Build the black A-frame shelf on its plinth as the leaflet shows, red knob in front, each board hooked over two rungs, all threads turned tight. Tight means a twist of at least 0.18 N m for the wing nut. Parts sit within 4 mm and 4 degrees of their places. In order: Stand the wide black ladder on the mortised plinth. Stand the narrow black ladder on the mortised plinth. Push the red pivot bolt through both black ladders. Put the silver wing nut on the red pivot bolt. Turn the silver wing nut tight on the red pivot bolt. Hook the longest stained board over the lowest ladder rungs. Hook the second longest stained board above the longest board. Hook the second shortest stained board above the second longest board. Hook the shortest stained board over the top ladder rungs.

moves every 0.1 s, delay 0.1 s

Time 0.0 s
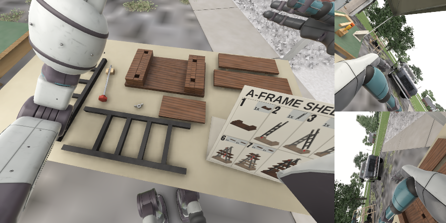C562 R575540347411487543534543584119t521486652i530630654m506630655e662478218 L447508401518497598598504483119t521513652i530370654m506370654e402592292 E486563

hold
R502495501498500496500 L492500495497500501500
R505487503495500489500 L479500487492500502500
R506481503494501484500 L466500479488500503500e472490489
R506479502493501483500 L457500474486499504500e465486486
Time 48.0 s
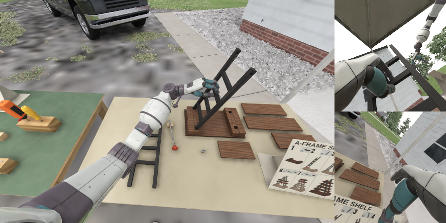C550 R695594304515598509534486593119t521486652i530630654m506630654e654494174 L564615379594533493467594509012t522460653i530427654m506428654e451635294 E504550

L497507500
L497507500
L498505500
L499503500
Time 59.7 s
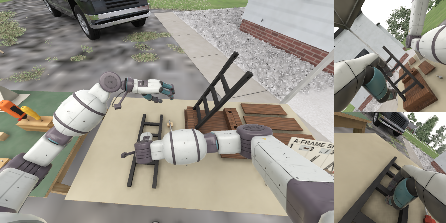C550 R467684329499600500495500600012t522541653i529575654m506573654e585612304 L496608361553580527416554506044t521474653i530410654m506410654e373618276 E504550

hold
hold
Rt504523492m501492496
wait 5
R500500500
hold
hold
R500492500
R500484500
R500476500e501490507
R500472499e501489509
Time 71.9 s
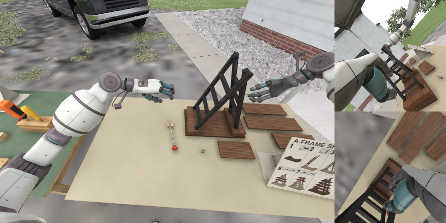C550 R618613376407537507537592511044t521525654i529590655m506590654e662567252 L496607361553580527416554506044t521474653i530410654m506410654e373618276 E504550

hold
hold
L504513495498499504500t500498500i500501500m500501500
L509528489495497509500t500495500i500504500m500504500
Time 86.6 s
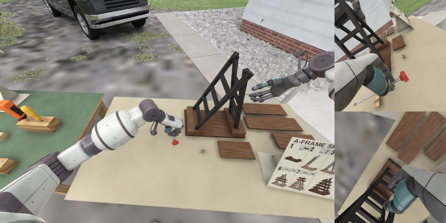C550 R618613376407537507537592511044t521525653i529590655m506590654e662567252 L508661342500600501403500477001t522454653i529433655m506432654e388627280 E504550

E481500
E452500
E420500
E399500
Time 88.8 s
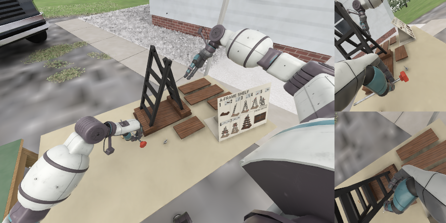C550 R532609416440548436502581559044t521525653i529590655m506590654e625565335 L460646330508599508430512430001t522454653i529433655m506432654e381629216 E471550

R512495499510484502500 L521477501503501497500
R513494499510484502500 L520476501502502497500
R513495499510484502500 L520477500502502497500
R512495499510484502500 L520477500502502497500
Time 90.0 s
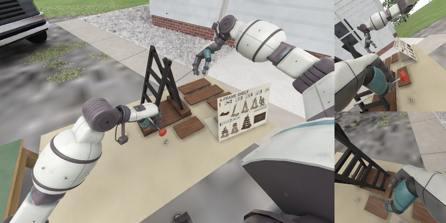C550 R550604414483575436447549570044t521525653i529590655m506590654e630561333 L487617330521597515427526437001t522454653i529433655m506433654e390629236 E471550

R513495497510484502500 L520477497501503498500
R513495497509484501500 L521477497501503498500
R513494497509484501500 L520477498501502498500
R513495497510484502500 L520477499501502498500
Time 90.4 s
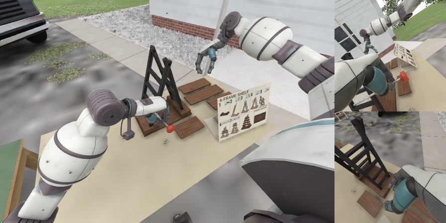C550 R556602413496583445431537561044t521525653i529590655m506590654e633560330 L496607329524596516425529440001t522454653i529433655m506433654e395627245 E471550

R513495497510484502500 L520477499502503498500
R513495497509484502500 L521476498502504498500
R514495497509484502500 L521476498502503498500
R514495496509484502500 L520476500502503498500
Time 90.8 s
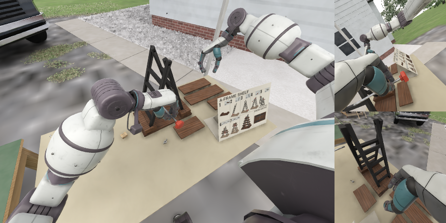C550 R562600413505591458416527548044t521525653i529590655m506590654e637557327 L505597328527595517424532444001t522454653i529433655m506433654e399625255 E471550

R513495496510484502500 L520477500501504497500e505486523
R513495496510484501500 L518476503502503497500e496479523
R514495497509484501500 L517476505503503496500e491474521
R514495496509484502500 L515477507503503495500e489473519
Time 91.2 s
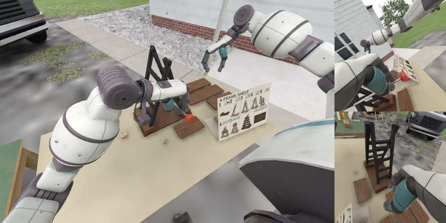C550 R568599412512596474406519530044t521525653i529590655m506590654e641554323 L513586329532593519422537449001t522454653i529433655m506433654e399617264 E471550

R514495496510484502500 L514478508503503495500e488473518
R514496496509484502500 L513480508503502495500e490476515
R514496496509484502500 L512482508502502495500e498484512
R514496497510484502500 L510485508502502496500
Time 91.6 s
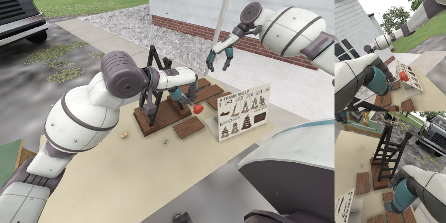C550 R575597411513599491401514508044t521525653i529590655m506590654e646549318 L520577332538590521423544453001t522454653i529433655m506433654e396606271 E471550

R515496497510484502500 L509487507502502496500
R515495496509484502500 L508488507502501496500
R515495496509485502500 L507490506502501496500
R515496496509485502500 L504494504
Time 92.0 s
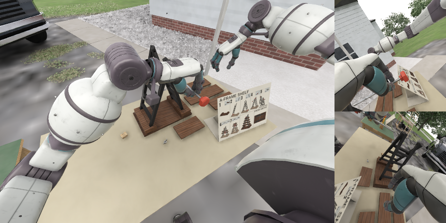C550 R581595410510599509402511486044t521525653i529590655m506590654e650543313 L524572335544587522425549456001t522454653i529433655m506433654e399606274 E471550

R515496496510484502500
R515496496510484501500
R516497496509484501500
R516497497509484502500
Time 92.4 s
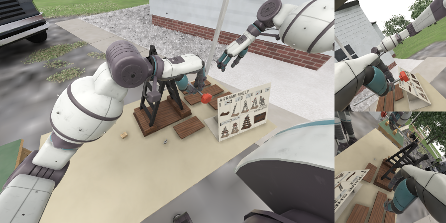C550 R587593409504597525407513466044t521525653i529590655m506590654e654536307 L525571336545586523425550457001t522454653i529433655m506433654e399606274 E471550

R516497497509484502500
R516497497510484502500
R516496497510484502500
R516496497509484502500
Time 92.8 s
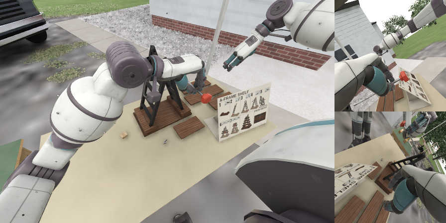C550 R594592409493592539417517446044t521525653i529590655m506590654e657529301 L525571336545586523425550457001t522454653i529433655m506433654e399606274 E471550

R514497497509485501500e505493489
R509499498506491501500
hold
hold
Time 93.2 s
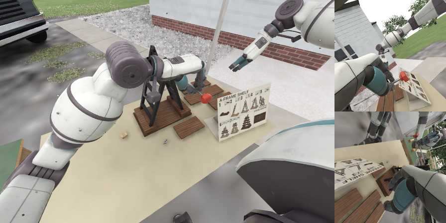C550 R598590408484587547427522435044t521525653i529590655m506590654e658527298 L525571336545586523425550457001t522454653i529433655m506433654e399606274 E471550

hold
L498499503501500500500
R500500500 L495498505501500499500
L494498506501500498500
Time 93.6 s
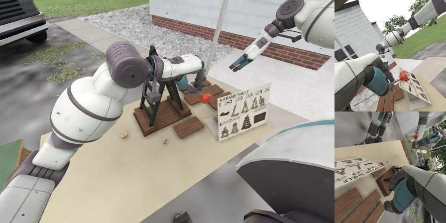C550 R598590408484587547427521435044t521525653i529590655m506590654e658527298 L524571337545586524425551458001t522454653i529433655m506433654e399606274 E471550

L494499507501500498500
L495499508
L495499509
L495500509
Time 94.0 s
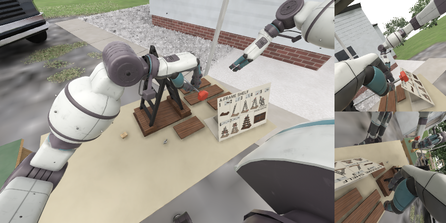C550 R598590408484587547427521435044t521525653i529590655m506590654e658527298 L522570340547585524426553458001t522454653i529433655m506433654e398606273 E471550

L495500509
L494500510
L493499512
L491499515
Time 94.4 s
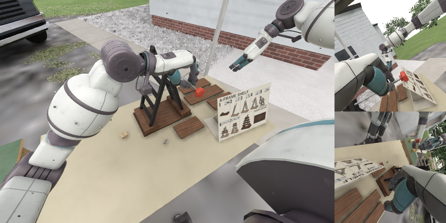C550 R598590408484587547427521435044t521525653i529590655m506590654e658527298 L519570345547585524426553458001t522454653i529433655m506433654e397606273 E471550

L490499517
L489500519
L488500522
L486500524
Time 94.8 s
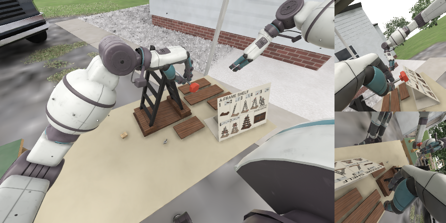C550 R598590408484587547427521435044t521525653i529590655m506590654e658527298 L515570352547585524426553458001t522454653i529433655m506433654e396604274 E471550

L485500525
L485500526
L486499525
L488499522
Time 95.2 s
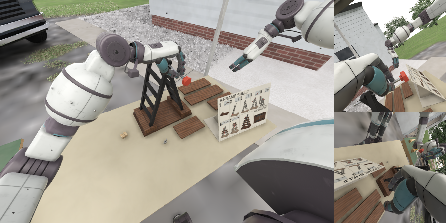C550 R598590408484587547427521435044t521525653i529590655m506590654e658527298 L509570363547585524426553458001t522454653i529433655m506433654e396601276 E471550

L490499518
L492500513501499500500
L494500509
L497500504
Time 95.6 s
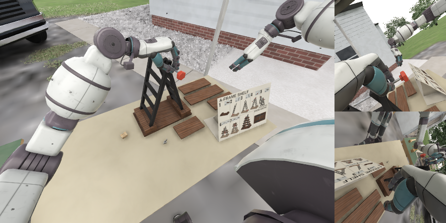C550 R598590408484587547427521435044t521525653i529590655m506590654e658527298 L505570370547585525426553458001t522454653i529433655m506433654e397600277 E471550

hold
hold
Lt503484494i500510496m500505497
L499499500t501494498i500503499m500502499
Lt500501500i499500500m500499500
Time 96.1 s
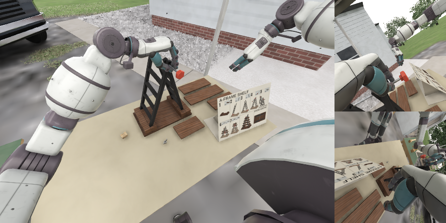C550 R598590408484587547427521435044t521525653i529590655m506590654e658527298 L504570371547585525426553458002t522455653i530433655m505433654e396600277 E471550

L499498500i499500500
L499498499i500499500m500499500
L498497499t500503500i501495500m500496500
L496492498t499507500i501490500m500493500
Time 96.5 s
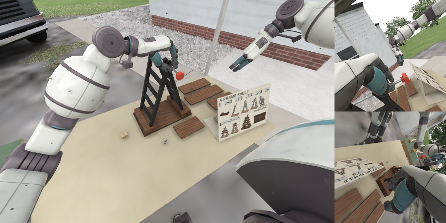C550 R598590408484587547427521435044t521525653i529590655m506590654e658527298 L504569371547585525426553458004t522455653i529432655m505431654e396599277 E471550

L492485496t499510501i500489500m500490501
L487477493t500511501i500489500m500489501
L484472491t500511500i500490499m500489500
L484471491t500506500
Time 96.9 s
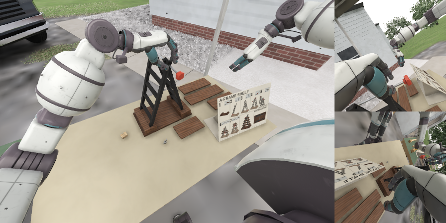C550 R598590408484587547427521435044t521525653i529590655m506590654e658527298 L500562368547585525426553458028t522467654i530419655m505419655e392595278 E471550

L486474493t500502500
L492485496
L498495499t500499500
hold
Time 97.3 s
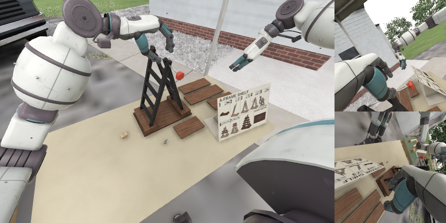C550 R598590408484587547427521435044t521525653i529590655m506590654e658527298 L495553366547585525426553458037t521471653i530414654m505414654e390591278 E471550

hold
Li500500501
Lt500505501i500494502m501505497
Lt499518502i497480503m501520484
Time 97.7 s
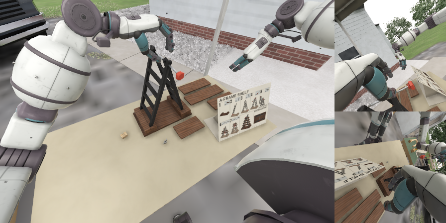C550 R598590408484587547427521435044t521525653i529590655m506590654e658527298 L495553366547585525426553458038t521471654i530412655m506415653e390591278 E471550

Lt500528502i494471501m502528464
Lt500535497i493466496m502522453
Lt501525496m502510460
Lt500515497m501503482
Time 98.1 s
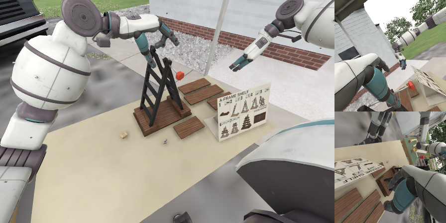C550 R598590408484587547427521435044t521525653i529590655m506590654e658527298 L495553366547585525426553458078t521508653i523374654m508445602e390591278 E471550

Li499497499m500502492
Lm500500496
Lm500500496
L498502499499499500500t500493502i499508502
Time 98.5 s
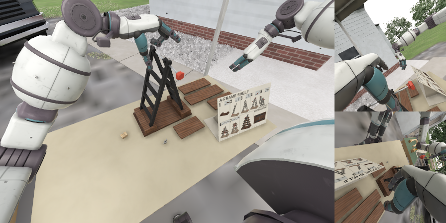C550 R598590408484587547427521435044t521525653i529590655m506590654e658527298 L495553366547585525426553458086t521514652i522371653m508446594e390591278 E471550

L492507495498492498500t500489502i499512502
L485513490497485497500t500487501i500513501
L482518487497482496500t500489500i500511500
L483519487497482496500t500491500i500510500
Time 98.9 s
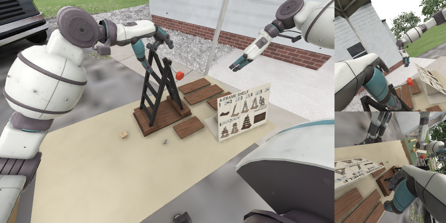C550 R598590408484587547427521435044t521525653i529590655m506590654e658527298 L490558363545584530437554444063t521499654i521387655m508446593e385596270 E471550

L485521489496482496500t500491500i500510500
L487523491496482497500t500490500i500510500
L489527491497482497500t500490500i500510500
L490531491497481497500t500491500i500511500
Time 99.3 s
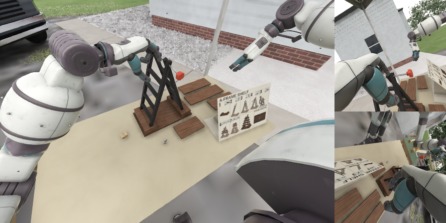C550 R598590408484587547427521435044t521525653i529590655m506590654e658527298 L484568359541583537458553427045t521488654i521400655m508446593e382606259 E471550

L491535491497481497500t500491500i501511500
L493538491497482497500t500491500i501511500
L496543491497482496500t500491500i501511500
L499546490498481496500t500490500i500505500
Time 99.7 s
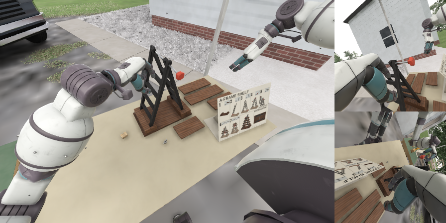C550 R598590408484587547427521435044t521525653i529590655m506590654e658527298 L480584355535583544483552416027t521477654i522413655m508446593e389622247 E471550

L502549489498481496500t500490500i500505500
L504551488498482495500t501498499i501505499
L505553486498482494500t501492498i502513498m500500497
L506553484498482493500t500498500i500501500m500499500
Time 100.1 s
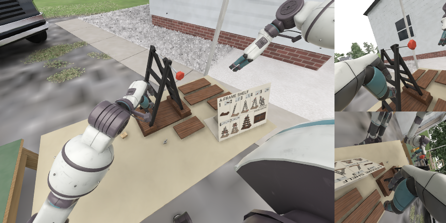C550 R598590408484587547427521435044t521525653i529590655m506590654e658527298 L480605351530581550511549414014t522468653i524422654m508446592e405641229 E471550

L507552482498483492500t500497500i500501500e547536448
L507551480498484491500t501491498i501506498m500500498e546530444
L506549478499484490500t500499500i500497500m500500501e548525441
L505548476499484489500i499494501e548520438
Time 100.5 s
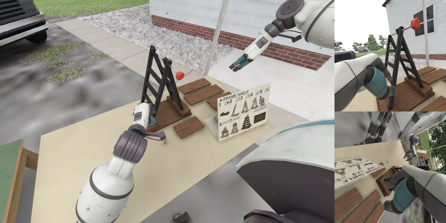C550 R598590408484587547427521435044t521525653i529590655m506590654e658527298 L482626342529578555538544419005t522461652i524426653m509446591e424654205 E471550

L503547475499485488500m500500502
L501544475499487487500
L500543474499488486500
L497543474499488486500e537498445
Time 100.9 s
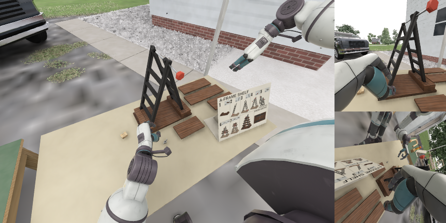C550 R598590408484587547427521435044t521525653i529590655m506590654e658527298 L483644332533573560561533428013t522465653i523419655m509445593e442658179 E471550

L496542475499488485500e533495450
L495540477498489484500e531492456
L495539480498490484500e529491463
L495536482497491485500e523492470
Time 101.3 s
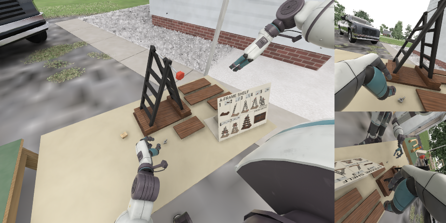C550 R598590408484587547427521435044t521525653i529590655m506590654e658527298 L481661322539566565577515438013t522465653i523419655m509445593e454655160 E471550

L496532485497492487500e509494480
L497524489498493490500e497496488
L498514494e495498495
L500504499499499498500
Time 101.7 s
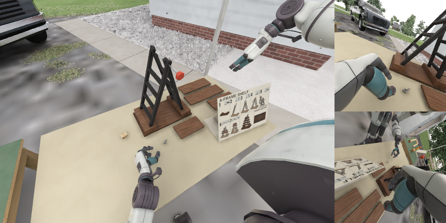C550 R598590408484587547427521435044t521525653i529590655m506590654e658527298 L480671317542561566584501445013t522465653i523419655m509445593e455653154 E471550

hold
hold
L507508511500501501500
L515515522500502500500e497508525
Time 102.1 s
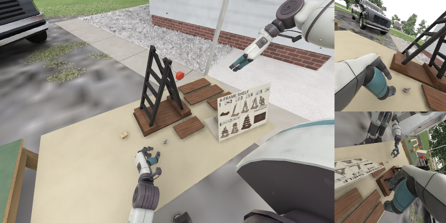C550 R598590408484587547427521435044t521525653i529590655m506590654e658527298 L481672319543562566584501445013t522465653i523419655m509445593e456654156 E471550

L519519529500502500500e490510534
L518520529499502500500e495508533
L516518525e505506527
L514514520500501500500
